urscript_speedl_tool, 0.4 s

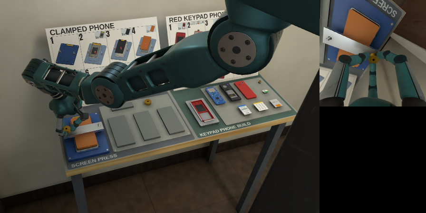R -259 772 724, -9 100 -2, -94 -9 -32, 22, tips 0 -17 151, 18 10 152, -17 10 153. Base. Camera 818, 4 67 74, 100 -7 0

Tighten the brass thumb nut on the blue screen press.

speedl(in_tool([0.008, 0.006, 0.001, 0.00, -0.21, 2.23]), a=5)
rq_move(242)
set_thumb([0.000, 0.000, 0.000])
set_index([0.000, 0.000, 0.000])
set_middle([0.000, 0.000, 0.000])
set_base([0.000, 0.000, 0.000])
